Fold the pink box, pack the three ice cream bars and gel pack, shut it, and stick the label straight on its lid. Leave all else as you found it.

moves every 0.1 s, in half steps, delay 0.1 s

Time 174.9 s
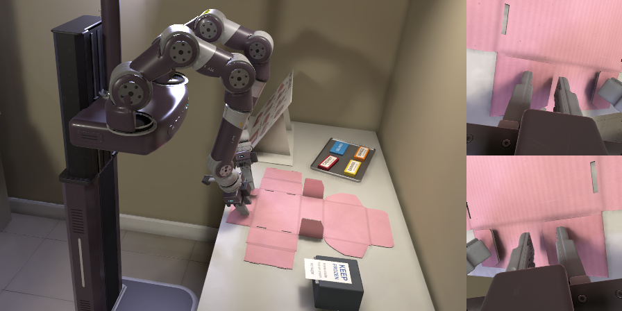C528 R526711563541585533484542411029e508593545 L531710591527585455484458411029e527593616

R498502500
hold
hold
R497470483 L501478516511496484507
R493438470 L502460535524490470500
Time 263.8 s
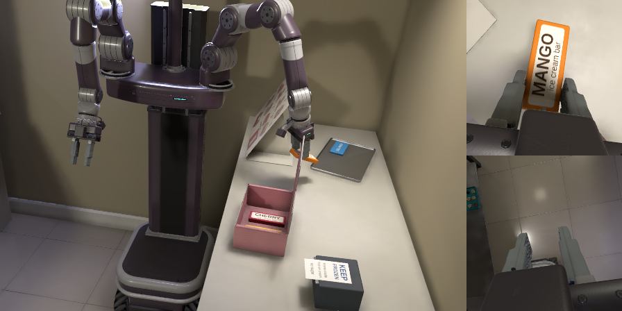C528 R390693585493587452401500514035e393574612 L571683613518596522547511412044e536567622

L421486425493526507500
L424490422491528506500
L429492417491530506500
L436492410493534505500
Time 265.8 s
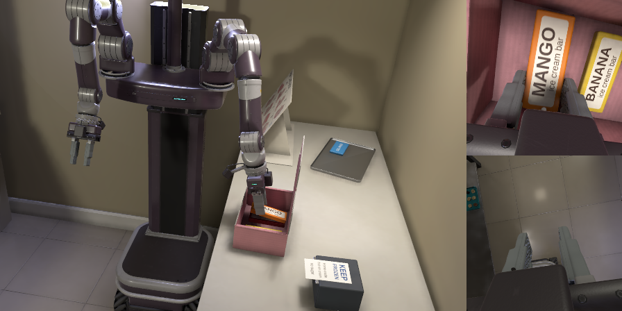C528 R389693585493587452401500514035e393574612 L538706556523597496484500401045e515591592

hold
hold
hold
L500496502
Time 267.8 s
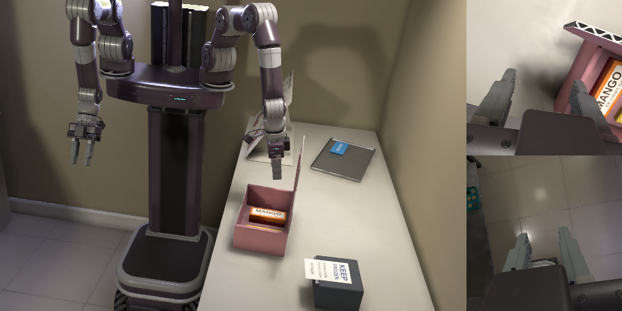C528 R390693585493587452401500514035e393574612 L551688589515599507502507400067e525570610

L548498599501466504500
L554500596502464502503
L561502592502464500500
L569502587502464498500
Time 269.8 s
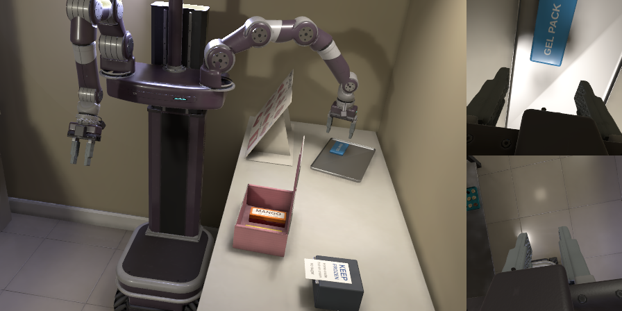C528 R390693585493587452401500514035e393574612 L624691681506599515591501459081e568589666

L502496502
hold
L500502502500502500497
L507526518500502500497
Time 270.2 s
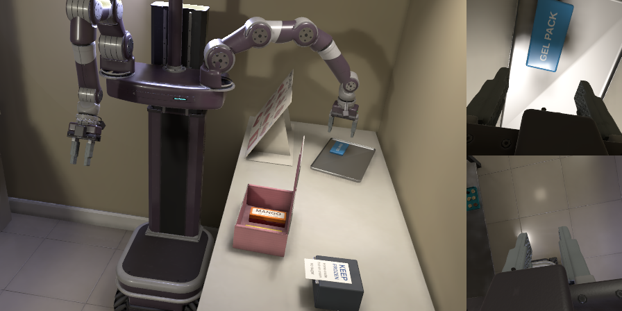C528 R390693585493587452401500514035e393574612 L625691681507598516592500461081e569590667

L514550533500504500500
L517558538
L515556538500504498500
L510552531500504498500
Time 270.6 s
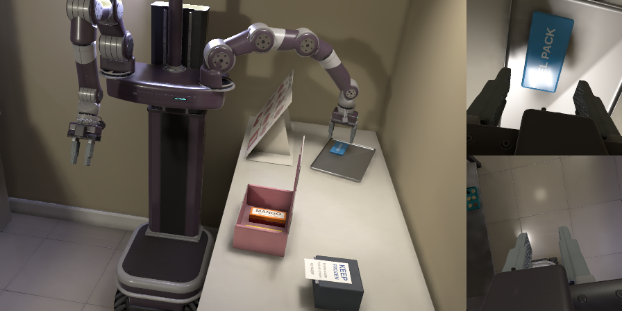C528 R390693585493587452401500514035e393574612 L628702688507599516591500458078e571599671

L509546524500502498494
L507538518
L506532513
L502518509
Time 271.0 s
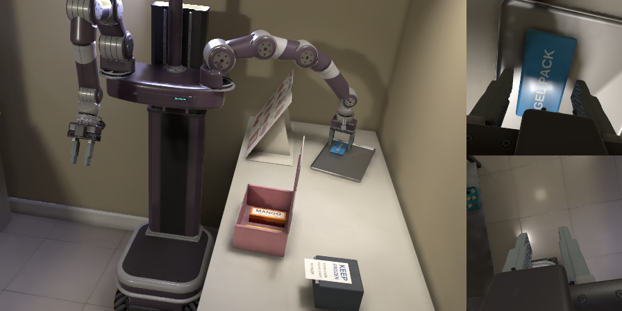C528 R390693585493587452401500514035e393574612 L631712693507599515590500457072e573611674

hold
L498498500
L498498500500500500480
hold
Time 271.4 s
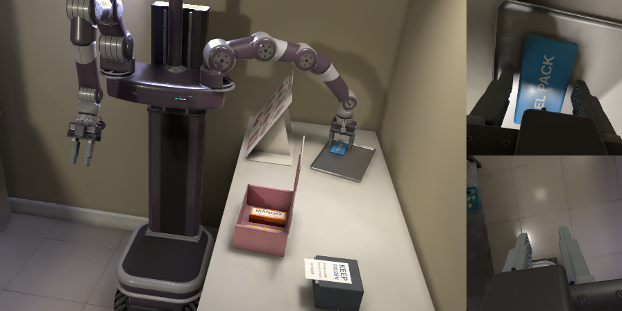C528 R390693585493587452401500514035e393574612 L631713693507599516590500457068e573614674

hold
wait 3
L496494499
L495476493
L493456486
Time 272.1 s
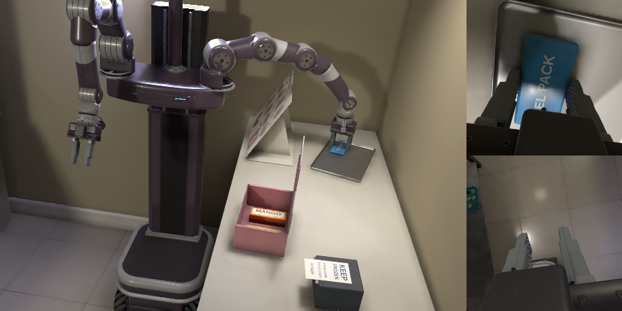C528 R390693585493587452401500514035e393574612 L631713693507599515590500457058e573614674

L491446484
L491448486
L494468491500500500500
hold
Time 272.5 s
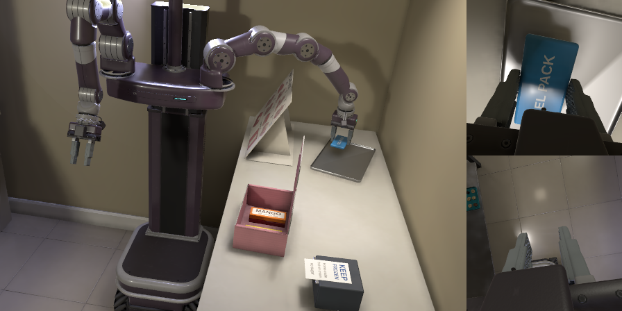C528 R390693585493587452401500514035e393574612 L629704690508598516590500457058e572603673

hold
hold
L467488469505516507500
L435480438507532516500
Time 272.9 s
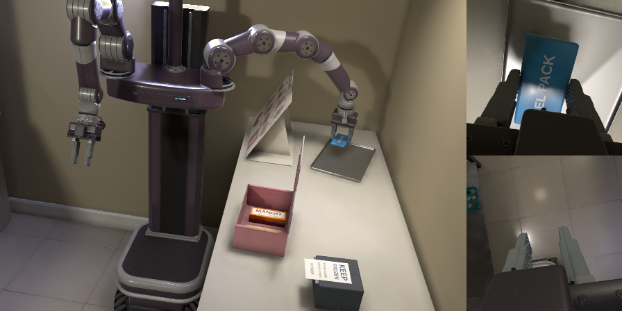C528 R390693585493587452401500514035e393574612 L629702690508598516590500457058e572602672

L423478424509536518500
L426478420507534518500
L428480419503532515500
L430482419501530515500
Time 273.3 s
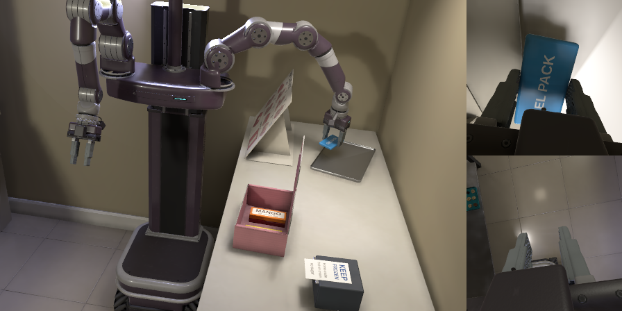C528 R390693585493587452401500514035e393574612 L615699675502598521576512436058e568590662

L430482419501528515500
L431482417502528513500
L428482419500526510500
L428482419498522510500
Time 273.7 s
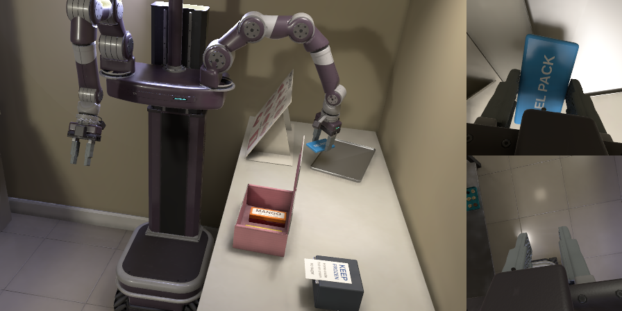C528 R390693585493587452401500514035e393574612 L598695655498597523557520420058e561580647

Re500500502 L428482421498520510500e474470446
Re499500504 L426482422498518510500e472472444
L426482422498516508500
L423484424498514508500
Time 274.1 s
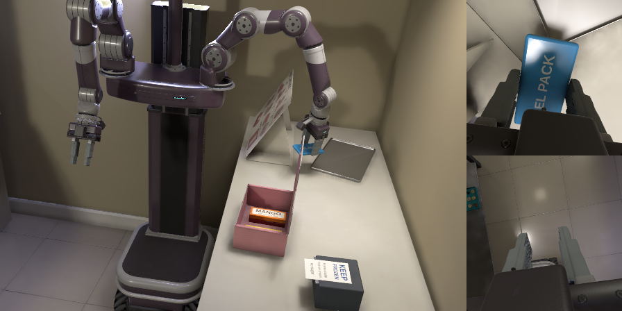C528 R390693585493587452401500514035e393574612 L585691640495597523544523413058e556575638

L423484424498514508500
L423484424497514506500
L426482422497512506500
L428482423497512506500
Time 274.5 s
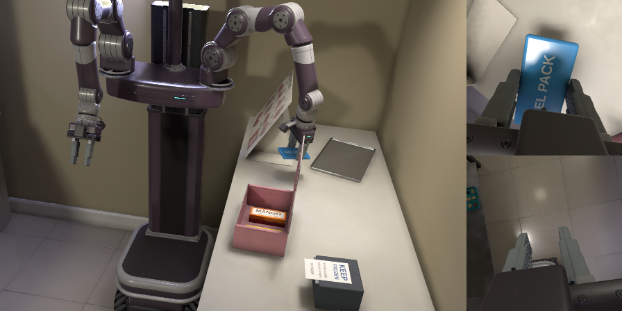C528 R390693585493587452401500514035e393574613 L568688623494597524534524409058e546571626

L430484419495512503500
L433486417496514501500
L440488413494516501500
L447490408494516499500
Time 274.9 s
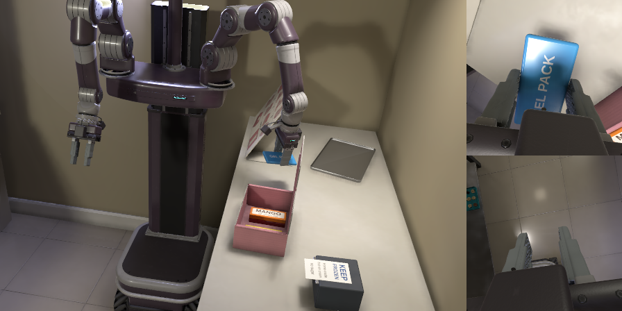C528 R390693585493587452401500514035e393574613 L552685603496597522522523405058e533568614

L456494404493518496500
L465496399491520496500
L473500397489522494500
L478506396489522492500
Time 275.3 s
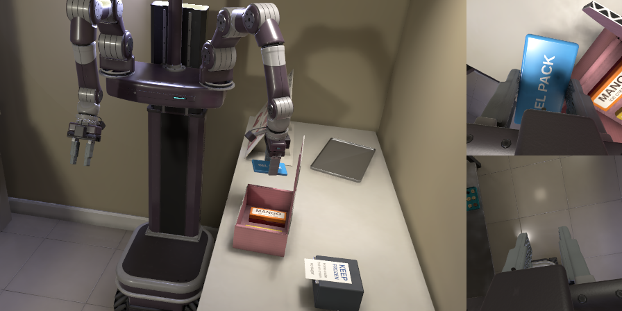C528 R390693585493587452401500514035e393574613 L544684584501598519511519402058e526570606

L484508395489520492500
L486510395487520491500
L486512395485520491500
L488514396483520491500
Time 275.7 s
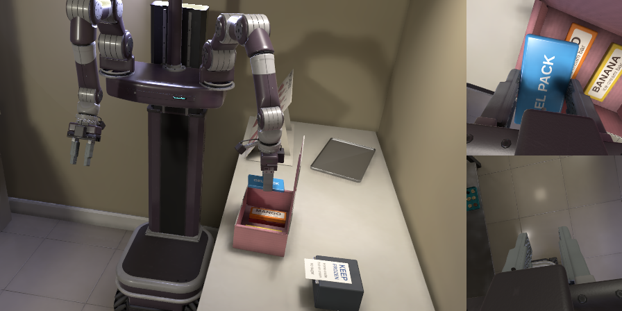C528 R390693585493587452401500514035e393574613 L540686561509599511496512401058e519577597

L486514395483518491500
L486518404483516491500
L494540440489510494500
L502562478
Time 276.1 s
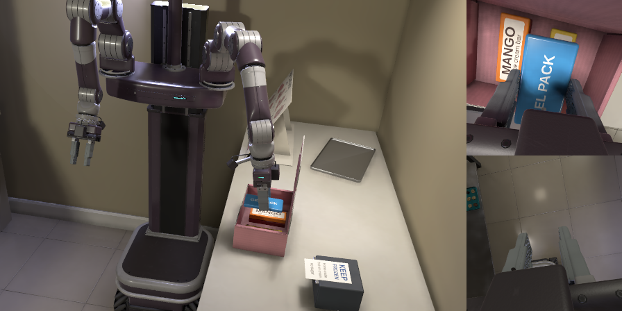C528 R390693585493587452401500514035e393574613 L537690539516599500484502401058e515588589

L509572498
L508570502
L504556503
L500538502498500500512
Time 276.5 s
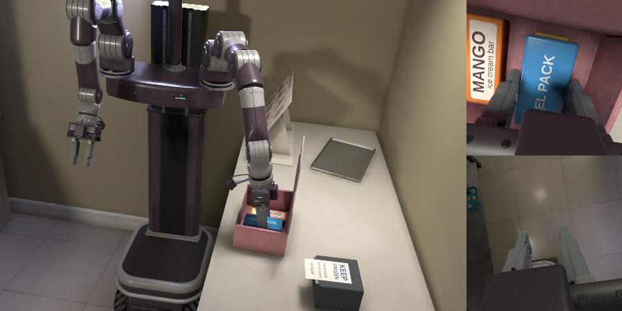C528 R390693585493587452401500514035e393574613 L539705536517599498482501402058e516601586

L497518504
hold
hold
L500498502
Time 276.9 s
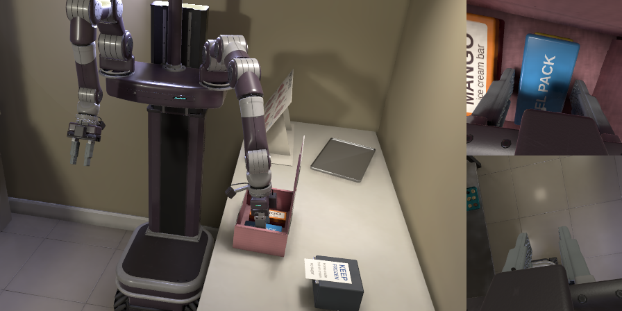C528 R390693585493587452401500514035e393574613 L539711536517598497482500402070e516606585

L500496500
hold
L500496502
hold
hold
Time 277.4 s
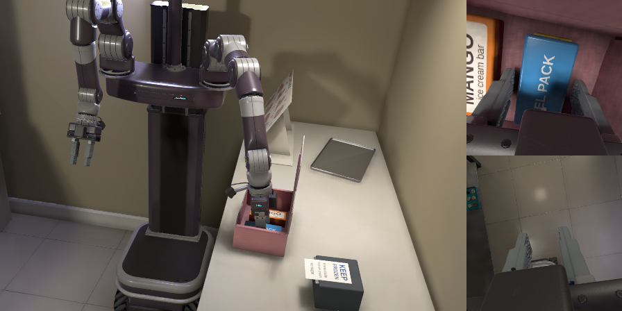C528 R390693585493587452401500514035e393574613 L539710536517598497482500402070e516605585

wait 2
L498458502
L495418503
L493402503
L487410506500504500494
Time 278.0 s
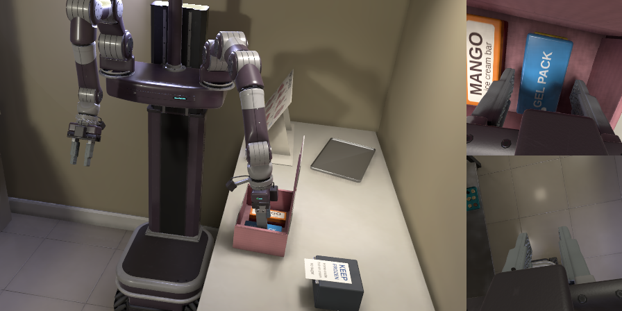C528 R390693585493587452401500514035e393574613 L539702536517598497482500402070e516598587

L456442518498520502500
L424474532495538503489
L409490537493544505500
L405494536491546506494
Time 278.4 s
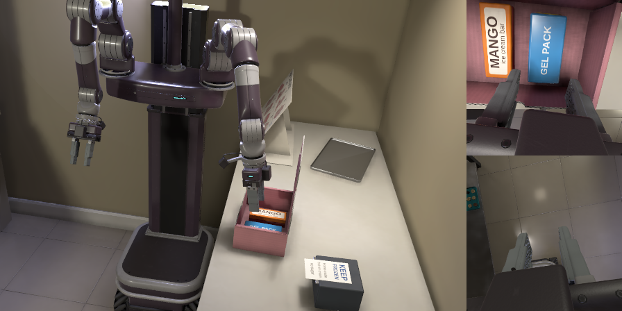C528 R390693585493587452401500514035e393574613 L529690539515598492468497405057e511583591

L405494536489546506500
L407494537489546506495
L407494539487546504500
L408494541485544503494
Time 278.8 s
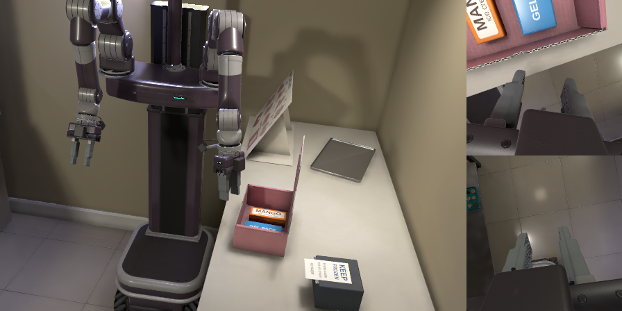C528 R390693585493587452401500514035e393574613 L507689548506597478434487426046e500573598

Re500500498 L415494540485540501500e462484529
L421496538486538497500
L417498537487536495494
L415498538487536493500
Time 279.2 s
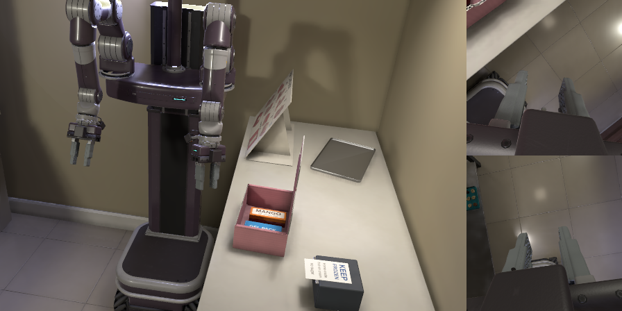C528 R389694585493588452401500514035e393574612 L492688555499595468417481447040e494571604

L413500540488538489500
L407500537486542487500
L404500534488544487500
L404498534489544486500
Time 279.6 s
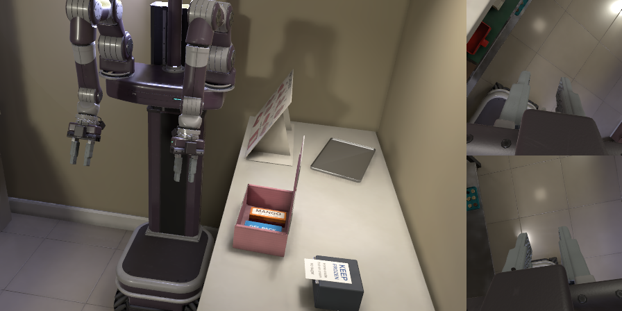C528 R389694585493587452401500514035e393574612 L473688563495591459404484475034e482570608

L405496536489544484500
L407496539489542484500
L418496535491538486500
L453496521496522491500
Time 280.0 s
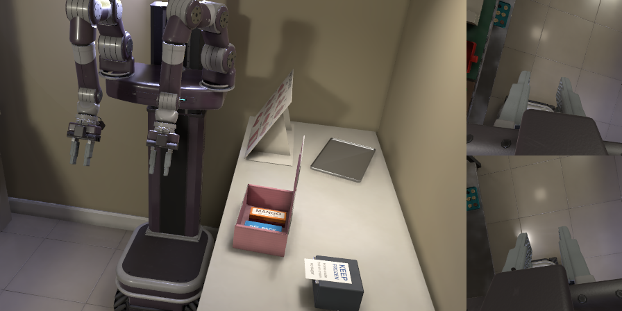C528 R389693585493587452401500514035e393574612 L453688571493588454400496508034e466570613

hold
hold
hold
hold
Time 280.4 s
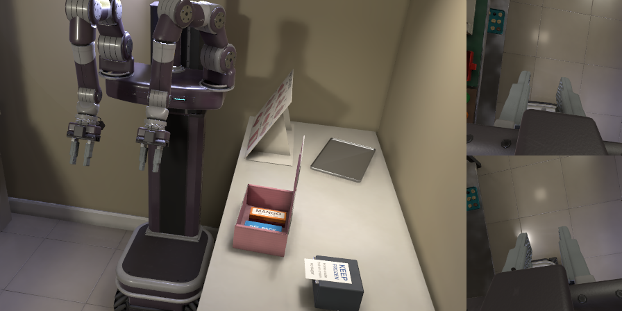C528 R389694585493587452401500514035e393574612 L447688573492588453401500517034e462570615

hold
L502498500
L502498498
Le513502509
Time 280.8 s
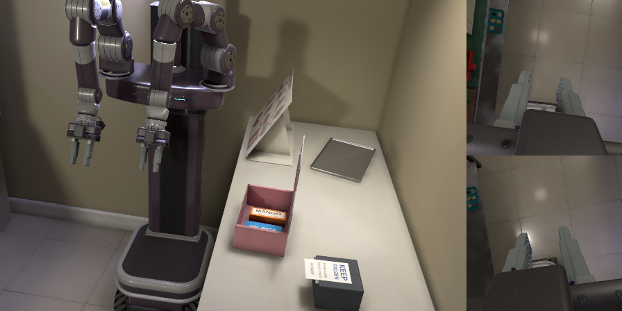C528 R389694585493587452401500514035e393574612 L447688573492588453401500517034e462570615

hold
hold
hold
L502498502
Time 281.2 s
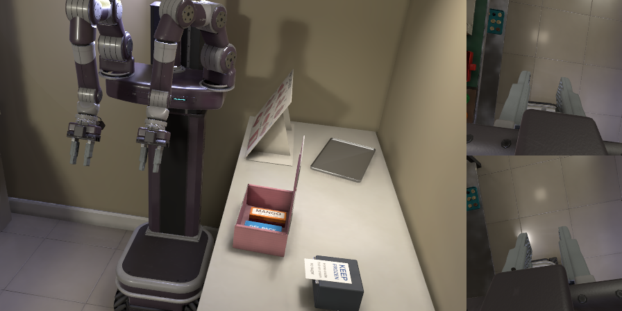C528 R389694585493587452401500514035e393574612 L447687573492588453401500517034e463571615

hold
R502496502 L502496502
R502486502e500488500 L502486502e500488500
R502470502e500474498 L502472502e500474498
R502460502e500462498 L502462502e500464498
R502462502e500464498 L502462502e500462498
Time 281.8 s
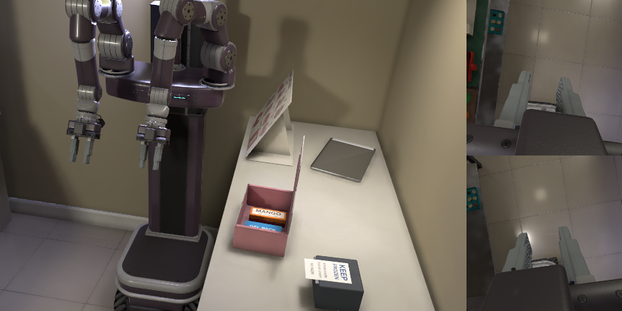C528 R389690585493587452401500514035e393570613 L447684573492588453401500517034e463567615

R502470502e500472498 L502470502e500472498
hold
R500496500 L500496500
hold
